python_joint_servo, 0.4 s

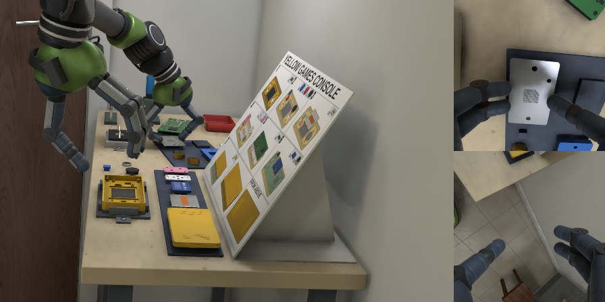R joints -12 -5 105 9 -112 13, 455 -121 189, 44 10 -89, 90 -3 44, 59, tips 0 -38 145, 12 38 147, -12 38 147. L joints 62 11 55 38 -35 123, 337 616 14, 2 1 -100, 86 50 2, 38, tips 0 28 128, 12 -27 130, -12 -27 130. Torso joints 832. Base. Camera 761 -966 443, -17 95 -26, 97 20 9
right.servo_j([-0.216, -0.091, 1.839, 0.158, -1.963, 0.233])
right.gripper.move(0.059)
right.move_thumb(0.000, -0.038, 0.145)
right.move_index(0.012, 0.038, 0.147)
right.move_middle(-0.012, 0.038, 0.147)
left.servo_j([1.080, 0.189, 0.955, 0.659, -0.603, 2.139])
left.gripper.move(0.038)
left.move_thumb(0.000, 0.028, 0.128)
left.move_index(0.012, -0.027, 0.130)
left.move_middle(-0.012, -0.027, 0.130)
torso.move(0.832)
base.move(0.000, 0.000, 0.000)

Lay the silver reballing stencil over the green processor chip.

right.move_thumb(0.000, -0.039, 0.145)
right.move_index(0.012, 0.039, 0.146)
right.move_middle(-0.012, 0.039, 0.146)
left.servo_j([1.095, 0.127, 1.144, 0.561, -0.736, 2.237])
left.gripper.move(0.036)
left.move_thumb(0.000, 0.027, 0.128)
left.move_index(0.012, -0.026, 0.130)
left.move_middle(-0.012, -0.026, 0.130)
